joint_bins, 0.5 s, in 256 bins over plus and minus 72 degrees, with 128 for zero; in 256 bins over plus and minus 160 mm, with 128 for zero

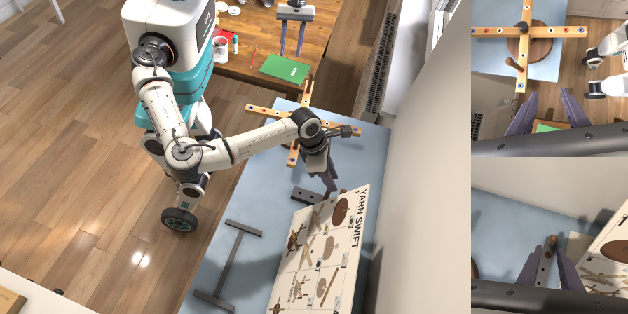R joints 78 57 -75 94 -113 72 37, 608 -336 970, 47 0 -88, 0 -100 0, 32. L joints 67 56 -53 117 -85 92 -25, 410 174 1014, 5 -36 -93, -99 -12 -1, 48. Torso joints 386. Base. Camera 437 -902 1810, -12 57 -81, 98 22 1

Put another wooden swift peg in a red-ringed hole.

120 127 126 126 122 119 130 65 128 128 128 128 128 128 128 95 128 128 128 128
